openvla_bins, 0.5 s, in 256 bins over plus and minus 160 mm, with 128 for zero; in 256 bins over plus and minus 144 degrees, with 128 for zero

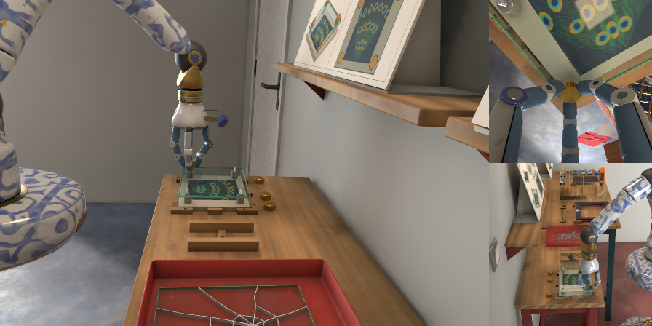R -135 -2 985, -5 96 29, -84 11 -53, 19, tips 0 -18 146, 15 9 146, -15 8 146. Base. Camera 342, 6 -96 -29

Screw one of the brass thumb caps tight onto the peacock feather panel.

128 127 128 128 122 126 43 128 117 131 140 135 134 116 136 134 128 128 128
